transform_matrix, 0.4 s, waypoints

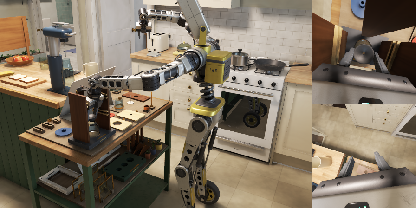R 558 -206 451, 25 -51 -82, -90 -44 0, 60. L 443 564 150, 26 -1 -97, -3 -100 0, 56. Base. Camera -515 1631 804, 43 -82 -38, -88 -47 1
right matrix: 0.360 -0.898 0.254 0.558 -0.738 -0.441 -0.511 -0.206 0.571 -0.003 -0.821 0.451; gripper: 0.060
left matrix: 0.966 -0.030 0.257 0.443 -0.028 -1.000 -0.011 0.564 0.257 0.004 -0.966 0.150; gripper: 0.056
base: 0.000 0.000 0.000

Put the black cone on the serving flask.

left matrix: 0.966 -0.030 0.258 0.442 -0.028 -1.000 -0.011 0.564 0.258 0.004 -0.966 0.147; gripper: 0.046
